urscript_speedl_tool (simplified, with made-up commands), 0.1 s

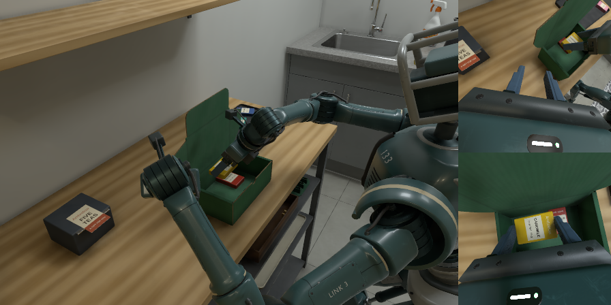R -15 566 789, -51 81 29, 51 1 86, 77. L -123 488 591, -9 69 72, 99 0 13, 40. Base. Camera 1558, 0 55 83, 100 0 0

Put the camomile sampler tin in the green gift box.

right: speedl(in_tool([0.001, -0.061, 0.004, -0.05, 0.03, 0.04]), a=5)
right: rq_move(100)
left: speedl(in_tool([0.000, 0.000, 0.000, 0.00, 0.00, 0.00]), a=5)
left: rq_move(161)
set_base([0.000, 0.000, 0.00])
